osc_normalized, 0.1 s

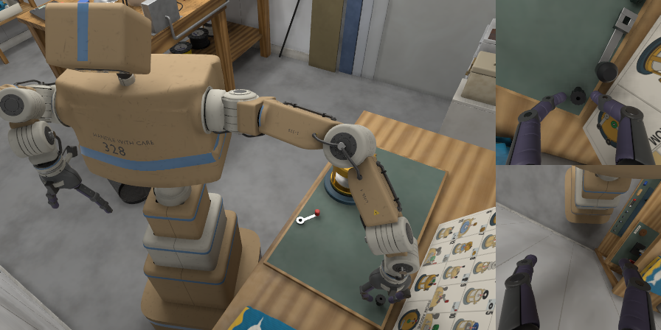R 265 -101 286, 0 0 -100, 0 100 0, 126, tips 0 -74 146, 0 74 147. L 310 665 43, 0 0 -100, -4 100 0, 37, tips 0 27 146, 0 -27 146. Base. Camera 727 460 999, -66 -16 -74, -15 98 -8

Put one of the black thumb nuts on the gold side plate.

[0.000, 0.000, 0.000, 0.000, 0.000, 0.000, -1.00, 0.000, 0.000, 0.000, 0.000, 0.000, 0.000, 0.000, 0.000, 0.000, 0.000, 0.000, 0.000, 0.54, 0.000, -0.007, 0.000, 0.000, 0.007, 0.000, 0.000, 0.000, 0.000]
